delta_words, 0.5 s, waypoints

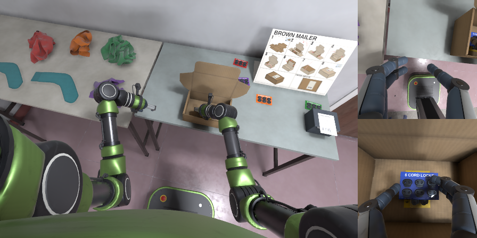R 155 828 490, 14 84 53, 99 -8 -13, 70, tips 0 -44 145, 12 34 146, -12 51 146. L -157 728 438, 20 93 31, 97 -14 -21, 39, tips 0 29 145, 12 -28 147, -12 -27 146. Base. Camera 1642, 0 89 46, 100 0 0

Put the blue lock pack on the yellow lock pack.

R open 23t500487500i500518500m500511500 L right 0t500500500i500500500m500501500 B500500500
